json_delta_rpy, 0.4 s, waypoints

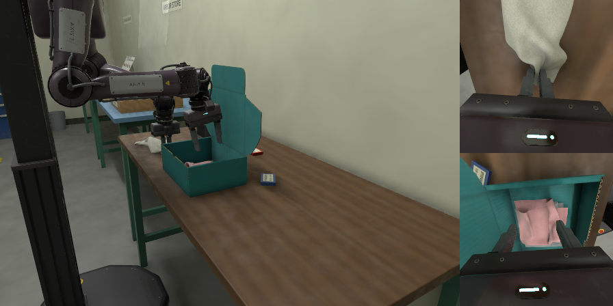R 388 -215 141, 17 0 -99, -99 -1 -17, 70. L 348 124 23, 0 0 -100, 100 1 0, 10. Base. Camera -15 -1102 446, 45 83 -33, 88 -48 0

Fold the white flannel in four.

{"right": {"position": {"x": 0.1, "y": 0.3, "z": 0.8}, "rotation": {"roll": 0.2, "pitch": 0.8, "yaw": 0.0}}, "left": {"rotation": {"roll": 0.1, "pitch": -0.4, "yaw": 0.0}, "grip": 0.20}, "base": {"forward": 0.0, "left": 0.3, "turn_left": 0.0}}
